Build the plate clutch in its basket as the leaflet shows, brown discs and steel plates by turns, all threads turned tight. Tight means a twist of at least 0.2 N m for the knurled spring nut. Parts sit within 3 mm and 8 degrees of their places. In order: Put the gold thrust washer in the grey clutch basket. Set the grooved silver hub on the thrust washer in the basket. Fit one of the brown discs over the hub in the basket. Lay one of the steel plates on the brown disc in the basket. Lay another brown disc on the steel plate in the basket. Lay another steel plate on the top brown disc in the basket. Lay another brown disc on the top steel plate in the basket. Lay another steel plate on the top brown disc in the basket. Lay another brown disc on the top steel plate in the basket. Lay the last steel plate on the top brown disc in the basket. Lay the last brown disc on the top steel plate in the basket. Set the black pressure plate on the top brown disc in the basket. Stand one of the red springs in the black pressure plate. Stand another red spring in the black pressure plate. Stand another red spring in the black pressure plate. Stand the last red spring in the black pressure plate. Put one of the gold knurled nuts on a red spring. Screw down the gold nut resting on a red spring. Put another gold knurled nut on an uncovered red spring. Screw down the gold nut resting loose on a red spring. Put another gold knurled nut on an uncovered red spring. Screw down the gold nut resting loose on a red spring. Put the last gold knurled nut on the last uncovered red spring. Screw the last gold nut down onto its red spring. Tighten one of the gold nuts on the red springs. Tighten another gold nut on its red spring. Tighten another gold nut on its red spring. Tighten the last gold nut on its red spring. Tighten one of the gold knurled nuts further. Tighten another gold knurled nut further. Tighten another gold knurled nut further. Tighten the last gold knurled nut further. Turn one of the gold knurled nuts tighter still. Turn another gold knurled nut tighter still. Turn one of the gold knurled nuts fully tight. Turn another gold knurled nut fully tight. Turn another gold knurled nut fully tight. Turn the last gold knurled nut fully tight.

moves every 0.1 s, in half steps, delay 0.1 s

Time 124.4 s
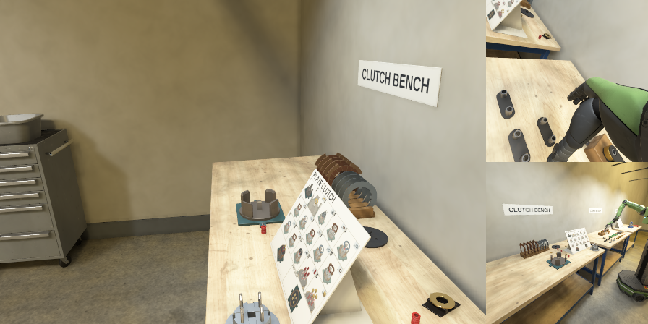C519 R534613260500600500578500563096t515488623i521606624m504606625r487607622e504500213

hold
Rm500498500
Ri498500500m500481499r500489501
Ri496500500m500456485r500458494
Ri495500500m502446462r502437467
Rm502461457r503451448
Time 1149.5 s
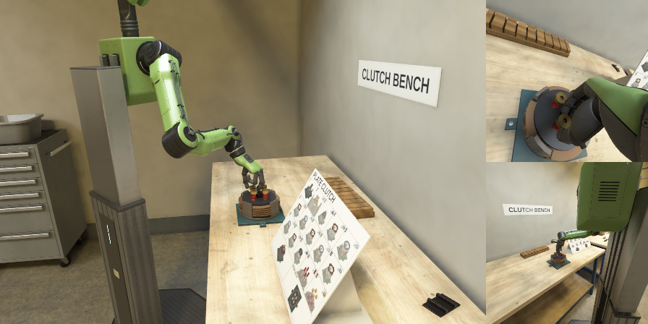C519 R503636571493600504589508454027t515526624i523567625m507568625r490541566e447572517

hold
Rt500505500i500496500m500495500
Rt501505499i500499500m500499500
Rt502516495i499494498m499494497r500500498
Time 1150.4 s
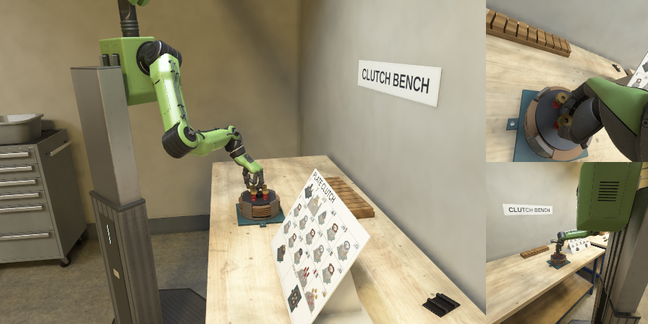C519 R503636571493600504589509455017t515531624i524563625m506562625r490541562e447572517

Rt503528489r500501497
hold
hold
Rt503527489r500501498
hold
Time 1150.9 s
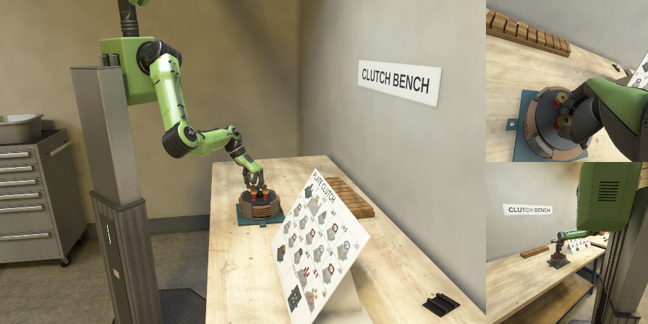C519 R503636571493600504589509454017t515531624i524563625m506562625r490542558e447572517

Rt503526490m499489495r500501498
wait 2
R493500504500500502500
R489500507t503530487i497485494m500487494
R489500507t504533485i497482493m500484493
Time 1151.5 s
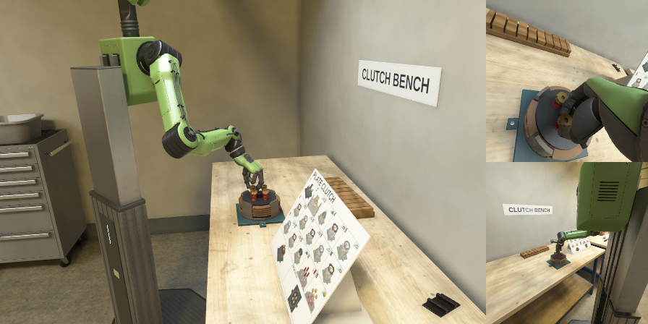C519 R502636572492600504589509454017t515532624i524564625m506563625r490543556e447572517

Rt504533485i497481493m500483492
hold
Rm499482492
hold
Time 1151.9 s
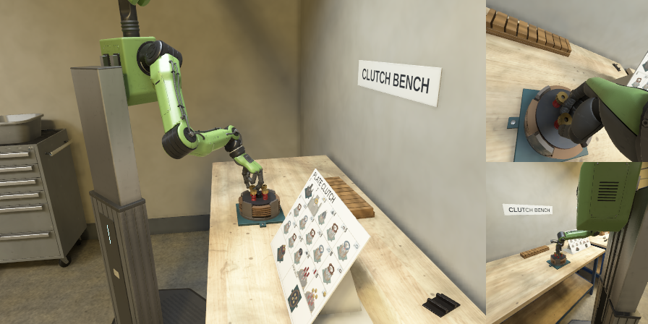C519 R502636572492600505588509454017t515532624i525564625m506564625r490543556e447572517

hold
R493500504500506502500
R493502504500512502500
R491502504500514502500
R489500505500512502500
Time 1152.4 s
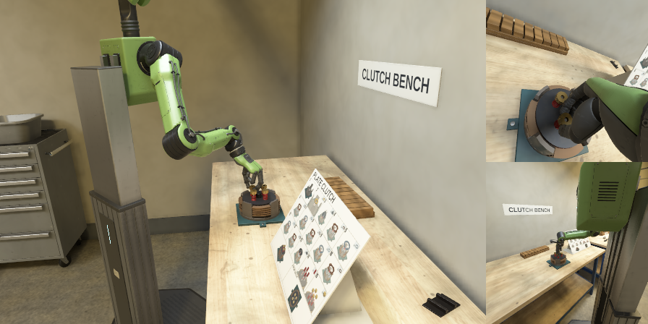C519 R502636572492600505586510450016t514533624i525564625m506564625r490543556e447573518

Ri496480492
hold
hold
R491502504500506502500
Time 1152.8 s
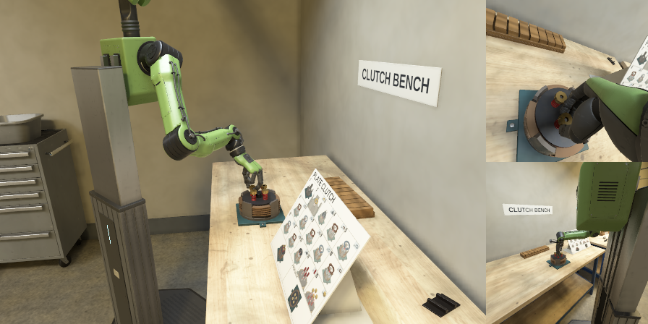C519 R502636572492599505584510447016t514533624i525564625m506564625r490543556e447574519

R492502502500512502500
R490500502500514502500
R489500505500512502500
R489502505500508502500t506531486i496479492m499481491
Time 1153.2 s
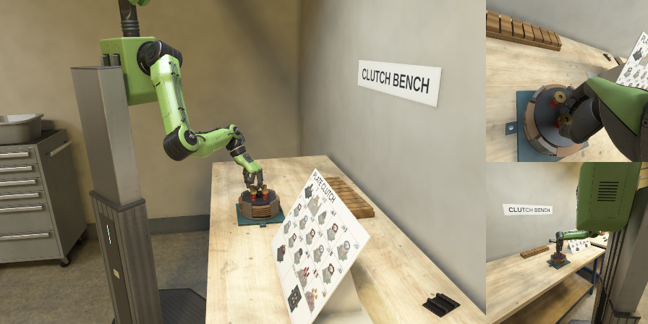C519 R502636572492599506580510441016t514533624i525564625m506564625r490543556e447575521

hold
hold
hold
R492502502500506502500
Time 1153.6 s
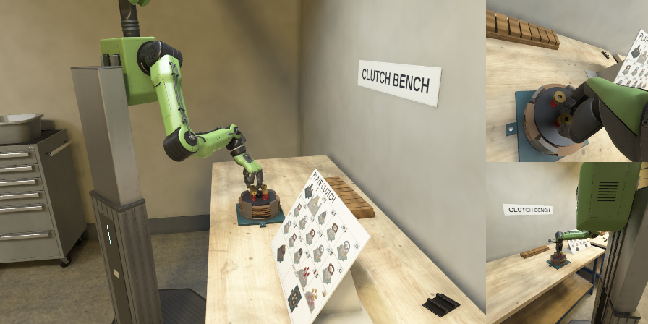C519 R502636572492599506579510439016t514533624i524565625m504564625r490543556e447576521

R492502502500512500500
R490502502500514502500
R488502503500512502500
R488500503500508502500
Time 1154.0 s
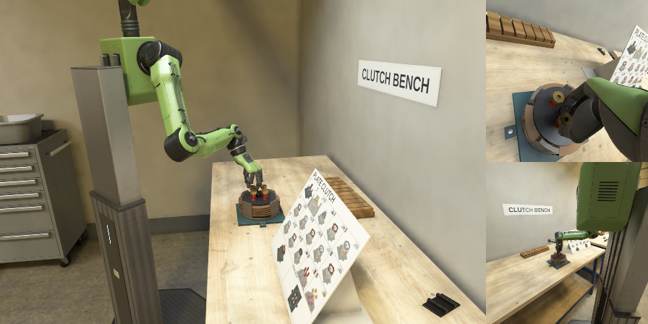C519 R502636572492599507574510434016t515533624i524565625m505564625r490543556e447577523

hold
hold
R488502503500502502500
hold
hold
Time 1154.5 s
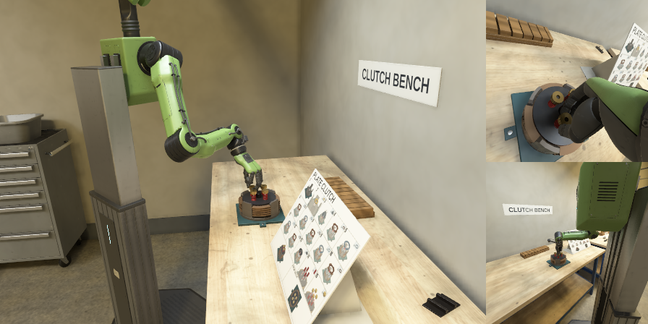C519 R502636572492599507573510432016t515533624i524565625m505564625r490543556e447577523

R490502502500504502500
R490502502500510502500
R490502502500514502500
R486500503500514502500t504531486i496478491
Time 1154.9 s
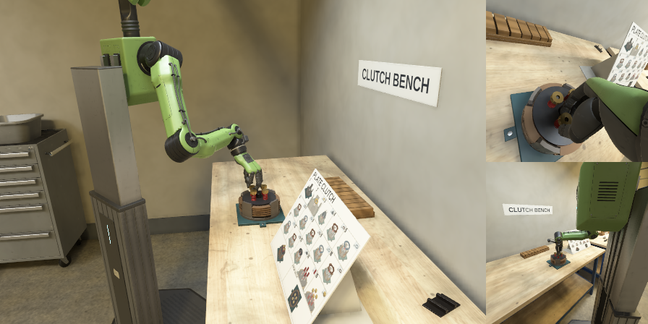C519 R502636572493599507571510430016t514533624i524565625m505564625r490543556e447578524

R484500504500512502500
hold
Rm500482492
hold
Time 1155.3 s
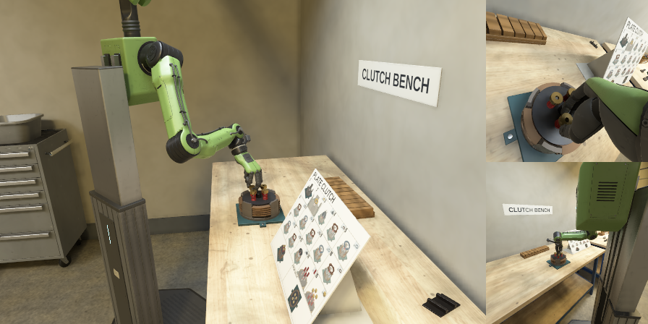C519 R502636572493599508566510426017t513533624i523565625m505565625r490543556e447579525

Rt506530486m500481491
R496498501500500500500
hold
hold
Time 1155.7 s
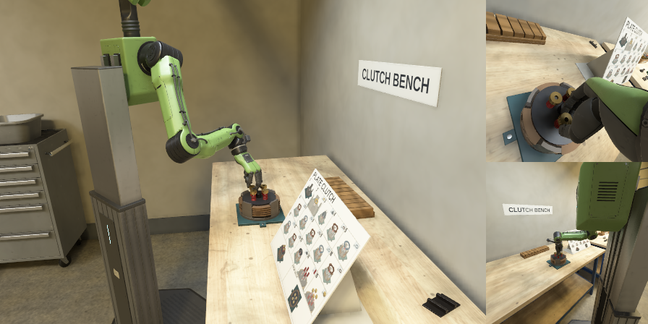C519 R502636572493599507567510426017t514532624i523565625m507564625r490543556e447579525

Rt505532486m498483493
hold
R498498500500500500500
Ri498479492m500482492
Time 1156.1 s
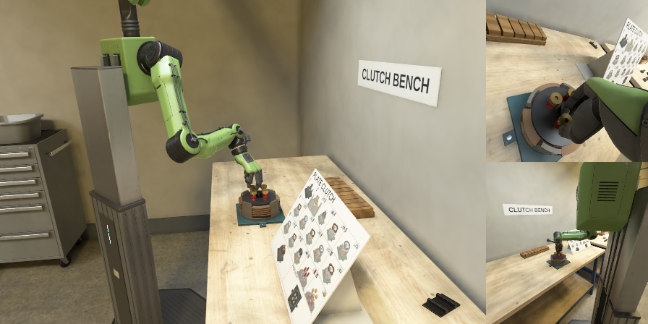C519 R502636572493600507567510426017t513532624i523564625m506564625r490543556e447579525

hold
hold
hold
hold
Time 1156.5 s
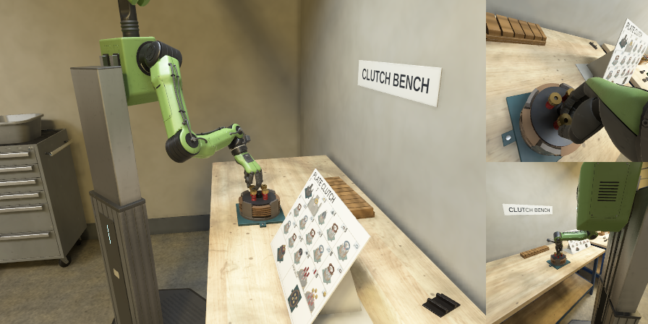C519 R502636571493600507567510426017t514531624i524563625m507562625r490543556e447578525

Rt503520493i498489496m499491496
Rt500502500i500499500m500499500
Rt500499500i500501500m500501500
Rt500498500i500502500m500502500
Rt500497499i500503499m500503499
R498500500t500497500
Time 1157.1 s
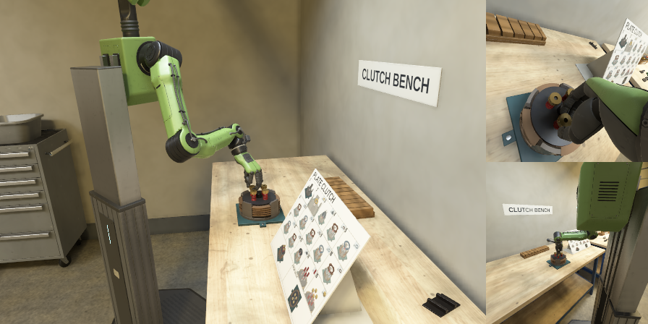C519 R502636572493600507567510426021t514529624i525565625m507565626r490543556e447578525

Ri499502500m500503500
hold
hold
Ri500498500
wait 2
R501502498500498500500
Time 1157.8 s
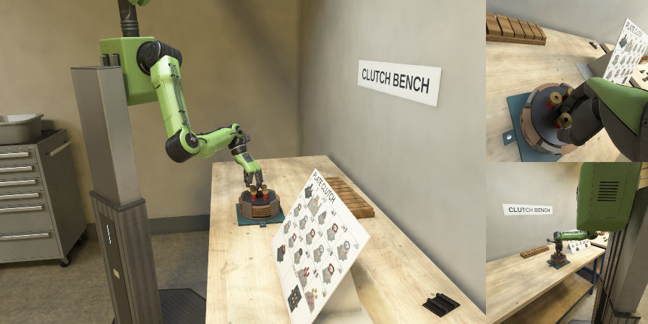C519 R502636572493600507567510426027t514526624i524567625m507568625r490543556e447578525

R503502497498496500500
R503500497500488500500i500499500
R504500499500478500500
R500500500500472500500t501499500m500499500r500499503
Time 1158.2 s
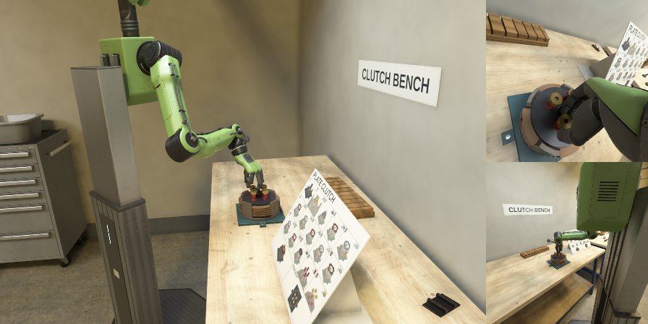C519 R503636571493600506571509431026t514526624i524566625m507568625r490543556e447578524

R499500502502470500500i500501500r500498504
R500498502501472498500
R500500500500474498500r500499504
R499500502500480498500
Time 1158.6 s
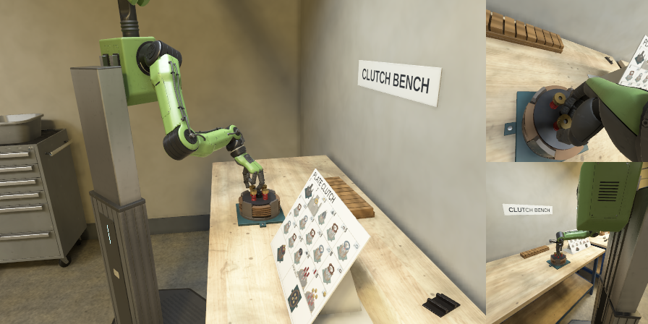C519 R503636571493600505584509446027t515525624i524566625m507567625r490541560e447574520

R499500502500486500500
R501500504500492500500
hold
Ri500501501
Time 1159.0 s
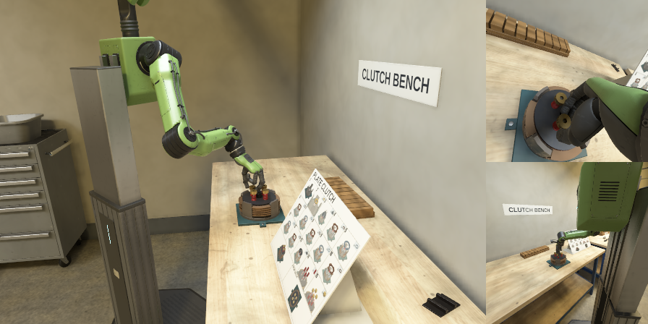C519 R503636571493600504588508454027t515525624i524566625m507567625r490541562e447572517

Rt500505500i500498501m499496500r500499504
Rt500506500i500496500m499495500
Ri500494500m500495500r500500503
Rt501505499i500497499m500499499
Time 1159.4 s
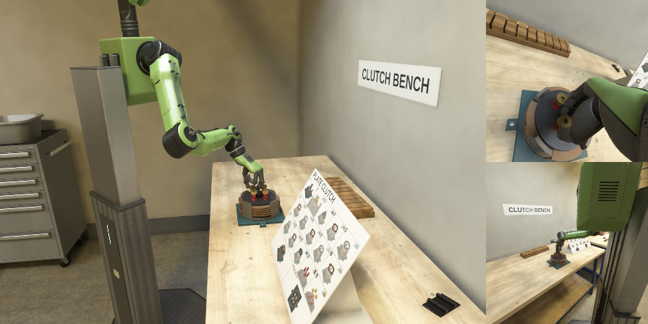C519 R503636571493600504589508454021t514528625i524564626m506564625r490540566e447572517

Rt502514496i499494498m500495498r500501498
Rt503523492i498490496m499491496r500500497
Rt503520494m499492497r500500497
Rt503520494i499489497m500491497r500500497
Rr500500497
